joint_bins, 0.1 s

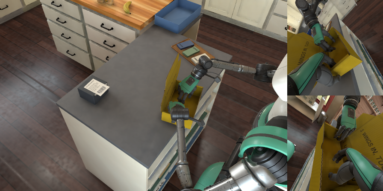R joints 38 37 -38 105 69 -75 -37, 464 -88 888, 6 -1 -100, 23 97 1, 40, tips 15 19 124, 24 74 125, 6 74 126, -10 40 66, -22 39 59. L joints 36 43 -44 119 55 -66 -23, 445 64 901, 24 4 -97, -31 95 -3, 14, tips 15 -28 124, 23 -54 126, 7 -59 125, -10 -40 66, -21 -39 60. Torso joints 277. Base. Camera 157 704 1871, 39 -52 -76, -80 -59 0

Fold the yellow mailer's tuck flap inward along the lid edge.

129 127 128 126 127 128 129 107 128 128 128 128 128 128 128 128 128 128 128 128 128 128 128 131 128 128 121 137 128 116 0 129 120 125 127 131 126 128 132 126 128 128 127 128 128 127 128 128 128 128
